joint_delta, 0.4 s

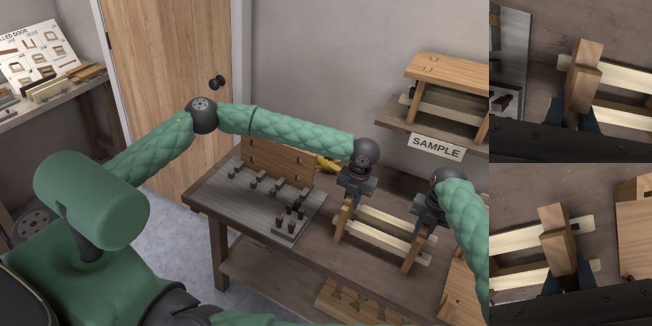R joints -46 114 42 98 107 -81 24, 743 -557 122, 0 4 -100, 0 -100 -4, 20. L joints 104 -6 -98 73 105 -85 78, 744 -336 123, 0 0 -100, 0 -100 0, 20. Torso joints 500. Base. Camera -152 -512 989, 64 42 -64, 55 -84 0

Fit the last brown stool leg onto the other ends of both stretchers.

R501506495508489502512480 L496482504478497498498480 B500500500
